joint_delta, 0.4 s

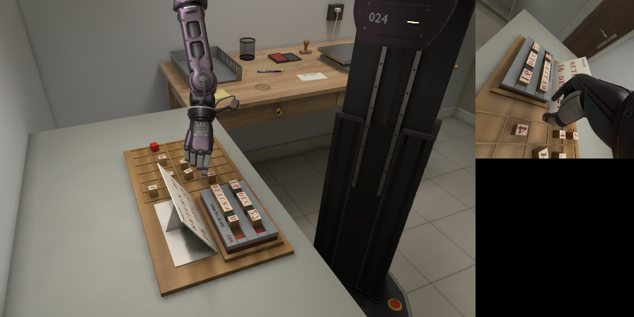R joints 65 80 -126 110 -27 -13 92, 324 -314 85, 4 -5 -100, 84 55 0, 16, tips 13 19 105, 13 59 106, 6 37 62, -8 34 55, -18 33 50. Torso joints 820. Base. Camera 874 130 591, -70 -44 -56, -54 84 0

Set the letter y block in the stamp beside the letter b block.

R392542572526566296726499t500500500i500500500m500499500r500500500l500499501 B500500500
